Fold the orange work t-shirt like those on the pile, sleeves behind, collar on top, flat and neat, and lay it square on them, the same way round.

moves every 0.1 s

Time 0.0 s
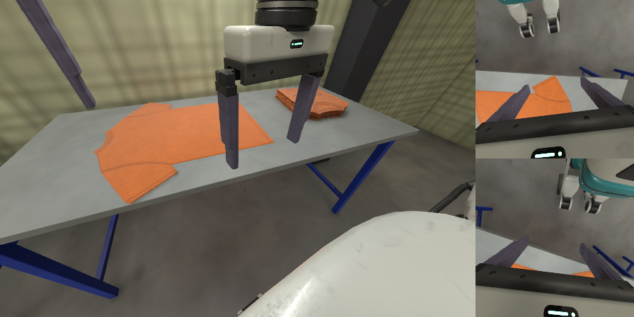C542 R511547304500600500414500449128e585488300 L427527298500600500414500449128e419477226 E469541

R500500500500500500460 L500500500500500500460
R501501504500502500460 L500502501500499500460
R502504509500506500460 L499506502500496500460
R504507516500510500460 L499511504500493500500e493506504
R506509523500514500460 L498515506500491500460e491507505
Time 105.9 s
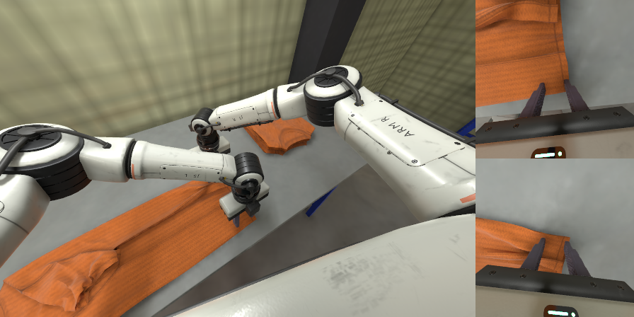C549 R475635339500600501583500555048e541538316 L503635296500600500584500555048e433543282 E483549

hold
R501503500
hold
L500504500
R500504500
hold
R501503500
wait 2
R500503500500500500497 L500504499500500500497
L500504500500500500496
L500504500500500500508
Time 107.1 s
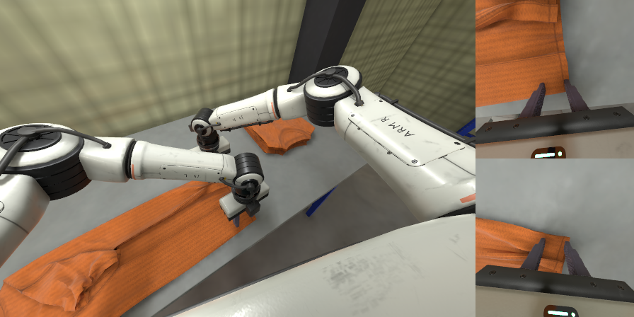C549 R475635339500600501583500555045e541538316 L503635296500600500584500555048e433542282 E483549

R501504500499500500508
R501504500499500500497 L500504499500500500497
R500503500
L499503500
R501503500500500500508 L499504500499500500497
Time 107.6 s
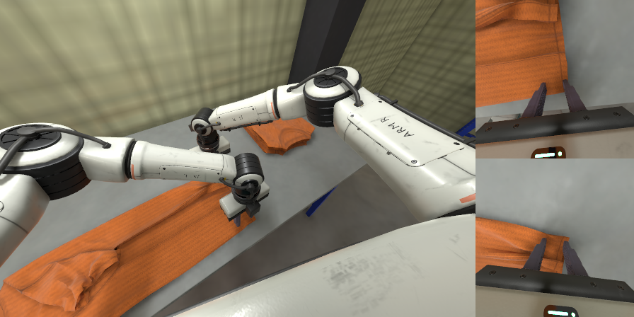C549 R475635339500600500583500555042e541538316 L503635296500600501584500555040e433542282 E483549

R501504500500500500497
L499504500500500500497
hold
R500503500500500500496 L499504500500500500497
hold
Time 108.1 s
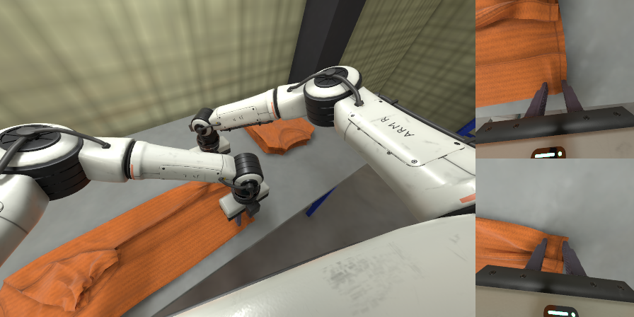C549 R475635339500600501583500555038e541538316 L503635296501600501584499555035e433542282 E483549

R500504500499500500497 L499504500500500500497
hold
R501504499500500500497 L499504500499500501497
hold
R501504500500500500497 L500504500500500500497
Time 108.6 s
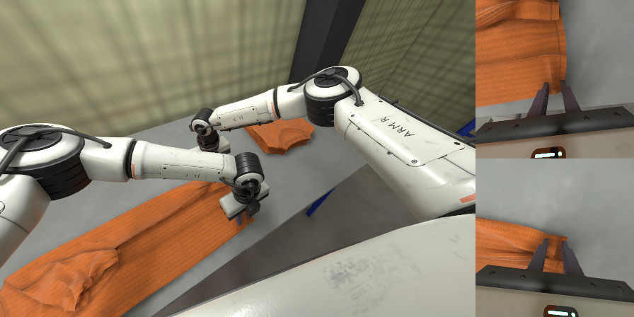C549 R475635339500600501583500555030e541538316 L503635296500600500584500555027e433543282 E483549

hold
R501504500499500499497 L499504500500500500497
hold
R501504499500500500497 L499504500500500500497
hold
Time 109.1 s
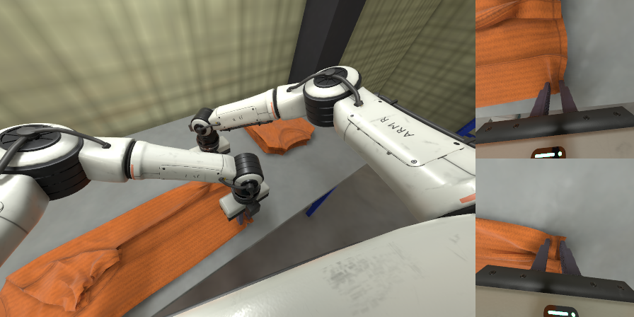C549 R475635339500600501583500555025e541538316 L503635296501600501584499555022e433542282 E483549

R501504500500500500497 L499504500499500500497
hold
R501504500499500500497 L499504500500500501497
hold
R501504500500500499497 L499504499500500500497
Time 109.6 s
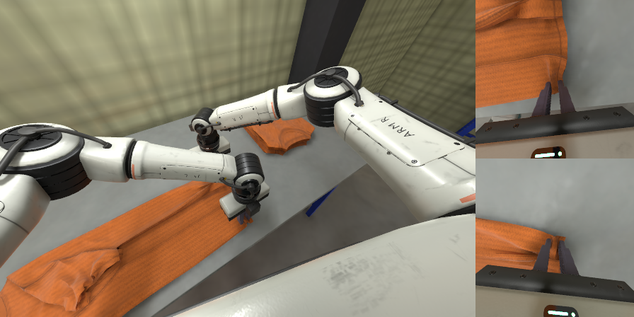C549 R475635339499600500583500555018e541538316 L503635296500600501584500555015e433542282 E483549

hold
R501504500500500500497 L499505500499499500497
hold
R501504500500500500497 L499504500500500501497
hold
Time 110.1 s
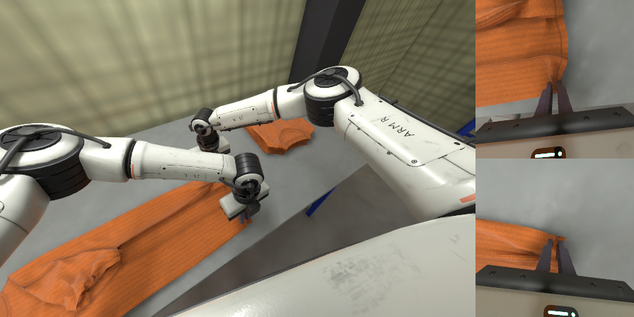C549 R475635339499600501583500555014e541538316 L503635296500600501584499555011e433542282 E483549

R502504500499500499497
hold
hold
R501503500500500500500
hold
R502504500500500500497
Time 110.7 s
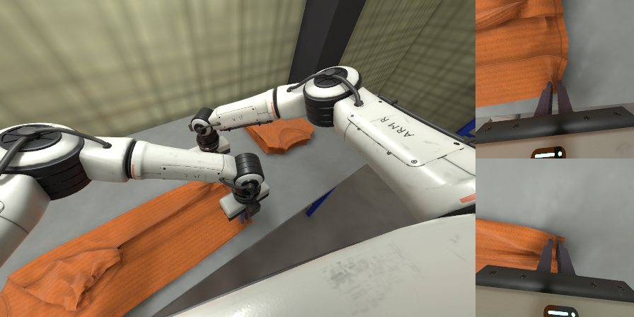C549 R475635339499600500583500555012e541538316 L503635296500600501584499555011e433542282 E483549

hold
R502504500500500499500
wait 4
R502503500
hold
L499505499
hold
L499505499499500500500
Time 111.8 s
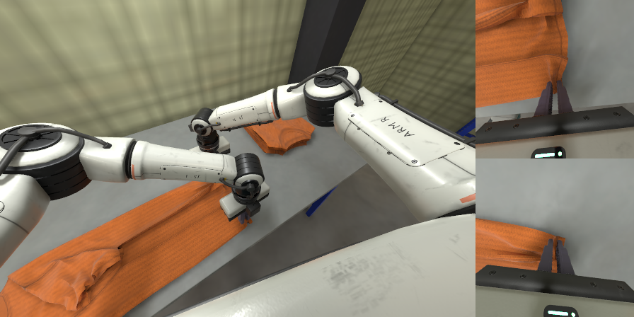C549 R475635339500600501583500555010e541538316 L503635296500600501584499555011e433542282 E483549

R501502501500500500497 L499503500499500500496
R501497501 L499499499
R501491501499500499500 L499492499
R499482500 L499483498
R498476499 L498476498499500501500
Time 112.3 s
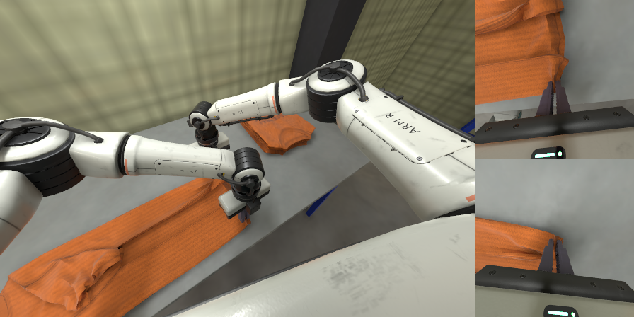C549 R475629338500600500583500555008e542535316 L503629295500600500584500555007e432540282 E483549

R497475499499500501497 L497475497499500502497
R495475499499500502504 L496475497499500502500
R495475498499500502500 L495475496
R494475497 L494475496498500501500
R493476496499500501500 L494476495498500502500
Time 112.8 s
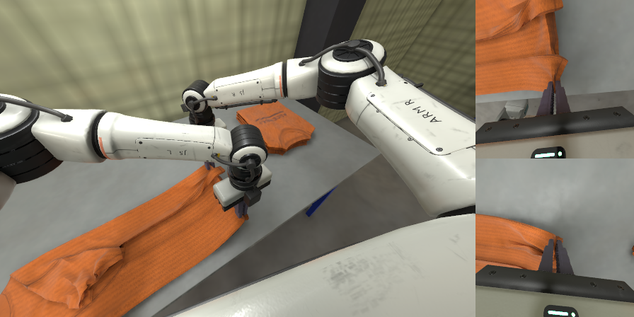C549 R472615337497600499583503555008e543528316 L500615294497600498584504555006e430532282 E483549

R492477495498500502500 L494477494499500502504
R491477495 L493477494499500502500
R491477495499500501500 L492478493498500502500
R489477494499499502500 L491478493
R489478493 L489478493499500502500
